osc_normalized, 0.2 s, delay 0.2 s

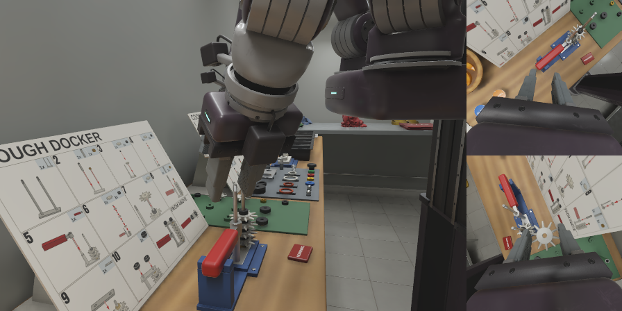R 390 62 203, 19 49 -85, 94 -34 1, 54. L 312 346 213, 30 -45 -84, -83 -55 0, 33. Base. Camera 246 719 326, 16 -97 -19, -99 -16 -2

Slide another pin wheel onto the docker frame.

[-0.132, 0.099, -0.031, 0.005, -0.002, 0.006, 0.11, -0.003, -0.001, 0.001, 0.000, 0.000, 0.000, 0.29, 0.000, 0.000, 0.000]
